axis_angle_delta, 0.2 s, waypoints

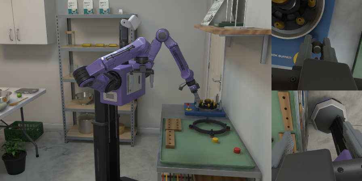R 345 -295 359, 0 0 -100, -81 -59 0, 94. L 456 386 122, 39 16 -91, 39 -92 0, 21. Base. Camera 1026 -1559 705, -48 84 -25, 87 49 0

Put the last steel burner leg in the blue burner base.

right position: 0.0 -0.1 0.0; rotation: -0.08 -0.45 0.89 0.5
left position: 0.0 0.0 -1.2; rotation: 0.30 0.07 -0.95 0.8; gripper: 0.0
base: 0.0 0.0 0.0
